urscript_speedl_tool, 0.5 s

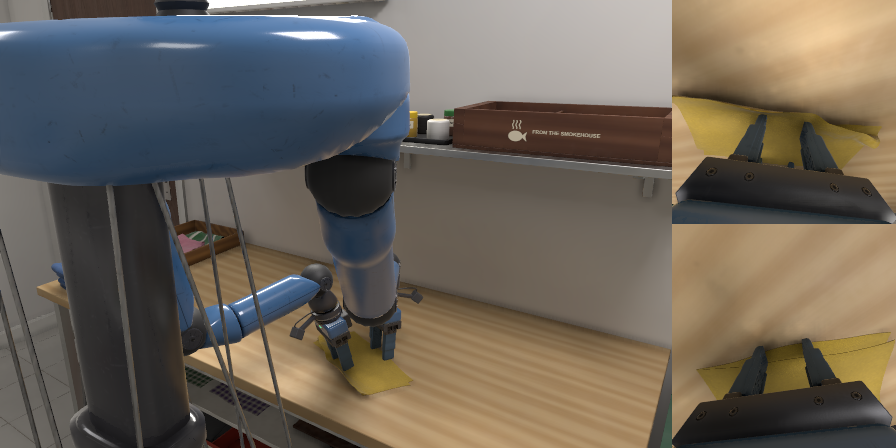R 102 709 1201, -2 100 -1, 44 0 -90, 50. L 2 705 1154, 25 96 11, -42 1 91, 48. Base. Camera 724, -1 30 95, 100 2 0

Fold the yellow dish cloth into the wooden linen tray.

speedl(in_tool([0.000, 0.000, 0.006, 0.00, 0.00, 0.00]), a=5) # right
rq_move(120) # right
speedl(in_tool([0.002, 0.000, 0.008, 0.00, 0.00, 0.00]), a=5) # left
rq_move(117) # left
set_base([0.000, 0.000, 0.000])
